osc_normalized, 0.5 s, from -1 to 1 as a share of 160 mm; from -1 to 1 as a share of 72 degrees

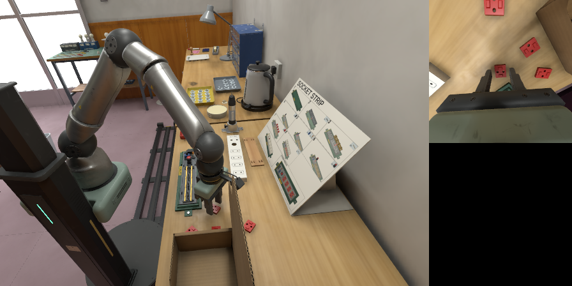R -78 -489 23, 0 0 -100, -91 42 0, 39. Base. Camera -508 -584 575, 80 15 -58, 14 -99 -6

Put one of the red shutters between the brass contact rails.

[0.000, 0.001, -0.048, 0.000, 0.000, 0.000, 0.28, 0.000, 0.000, 0.000]
